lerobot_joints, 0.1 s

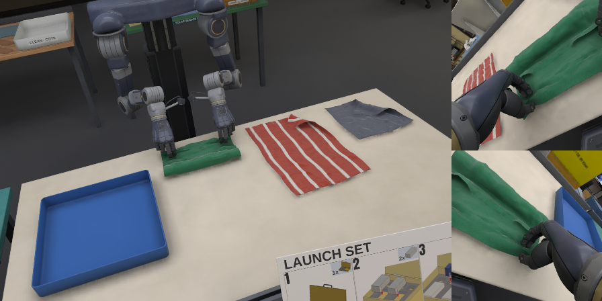R joints 15 -7 -38 119 -18 -79 22, 393 -104 15, 0 0 -100, 100 -4 0, 19, tips 14 27 124, 24 60 125, 6 60 125, -10 40 66, -21 39 59. L joints -80 -11 53 119 -8 -79 27, 395 111 15, 0 -1 -100, -100 4 0, 18, tips 15 -27 125, 24 -59 126, 7 -60 125, -10 -40 66, -21 -39 59. Torso joints 540. Base. Camera 1630 -188 916, -77 19 -60, 31 94 -10
{"right_j1.pos": 15.1, "right_j2.pos": -6.6, "right_j3.pos": -38.0, "right_j4.pos": 118.7, "right_j5.pos": -18.4, "right_j6.pos": -79.1, "right_j7.pos": 22.0, "right_grip.pos": 19, "right_thumb_x.pos": 14.5, "right_thumb_y.pos": 26.5, "right_thumb_z.pos": 124.2, "right_index_x.pos": 23.8, "right_index_y.pos": 59.8, "right_index_z.pos": 125.3, "right_middle_x.pos": 6.2, "right_middle_y.pos": 60.4, "right_middle_z.pos": 125.0, "right_ring_x.pos": -10.2, "right_ring_y.pos": 40.1, "right_ring_z.pos": 65.8, "right_little_x.pos": -21.2, "right_little_y.pos": 38.8, "right_little_z.pos": 59.2, "left_j1.pos": -80.4, "left_j2.pos": -10.8, "left_j3.pos": 53.3, "left_j4.pos": 119.4, "left_j5.pos": -7.6, "left_j6.pos": -79.4, "left_j7.pos": 27.1, "left_grip.pos": 18, "left_thumb_x.pos": 15.3, "left_thumb_y.pos": -26.9, "left_thumb_z.pos": 124.6, "left_index_x.pos": 23.5, "left_index_y.pos": -59.4, "left_index_z.pos": 125.5, "left_middle_x.pos": 6.6, "left_middle_y.pos": -59.6, "left_middle_z.pos": 125.2, "left_ring_x.pos": -9.9, "left_ring_y.pos": -40.3, "left_ring_z.pos": 66.1, "left_little_x.pos": -21.0, "left_little_y.pos": -39.2, "left_little_z.pos": 59.2, "t1.pos": 540.1, "forward.pos": 0.0, "left.pos": 0.0, "turn_left.pos": 0.0}

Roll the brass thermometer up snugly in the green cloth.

{"right_j1.pos": 15.2, "right_j2.pos": -5.9, "right_j3.pos": -38.0, "right_j4.pos": 117.7, "right_j5.pos": -18.0, "right_j6.pos": -79.1, "right_j7.pos": 22.1, "right_grip.pos": 11, "right_thumb_x.pos": 14.6, "right_thumb_y.pos": 30.6, "right_thumb_z.pos": 124.2, "right_index_x.pos": 23.7, "right_index_y.pos": 55.2, "right_index_z.pos": 125.2, "right_middle_x.pos": 6.2, "right_middle_y.pos": 56.5, "right_middle_z.pos": 125.0, "right_ring_x.pos": -10.3, "right_ring_y.pos": 40.2, "right_ring_z.pos": 66.0, "right_little_x.pos": -20.9, "right_little_y.pos": 38.8, "right_little_z.pos": 59.2, "left_j1.pos": -80.4, "left_j2.pos": -9.9, "left_j3.pos": 53.9, "left_j4.pos": 118.3, "left_j5.pos": -7.8, "left_j6.pos": -79.1, "left_j7.pos": 26.0, "left_grip.pos": 9, "left_thumb_x.pos": 15.2, "left_thumb_y.pos": -32.4, "left_thumb_z.pos": 124.5, "left_index_x.pos": 23.5, "left_index_y.pos": -54.4, "left_index_z.pos": 125.5, "left_middle_x.pos": 6.6, "left_middle_y.pos": -54.6, "left_middle_z.pos": 125.2, "left_ring_x.pos": -10.0, "left_ring_y.pos": -40.3, "left_ring_z.pos": 65.5, "left_little_x.pos": -21.4, "left_little_y.pos": -39.3, "left_little_z.pos": 58.7, "t1.pos": 539.4, "forward.pos": 0.2, "left.pos": 0.2, "turn_left.pos": 0.0}
